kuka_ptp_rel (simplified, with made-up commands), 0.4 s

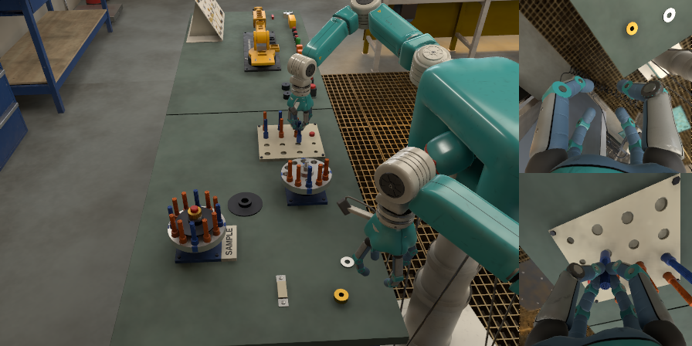R joints 82 98 -98 116 -84 65 -73, 367 -455 90, 0 0 -100, 27 -96 0, 7, tips 0 -10 123, 10 0 123, 0 10 124, -11 0 123. L joints 82 74 -55 110 -76 102 -33, 420 295 259, 1 0 -100, 0 -100 0, 45, tips 0 29 123, 29 0 123, 0 -29 123, -29 0 123. Torso joints 416. Base. Camera 722 765 890, -14 -77 -62, -98 19 -2

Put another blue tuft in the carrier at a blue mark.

R: PTP_REL {A1 6.46, A2 -4.56, A3 2.60, A4 8.42, A5 0.80, A6 5.29, A7 14.46}
R: GRIP(0.0)
R: SET_thumb({thumb_x 0.0, thumb_y 1.7, thumb_z -1.1})
R: SET_index({index_x -2.6, index_y 0.0, index_z -2.0})
R: SET_middle({middle_x 0.0, middle_y -2.7, middle_z -1.7})
R: SET_ring({ring_x 3.5, ring_y 0.0, ring_z -1.9})
L: GRIP(45.0)
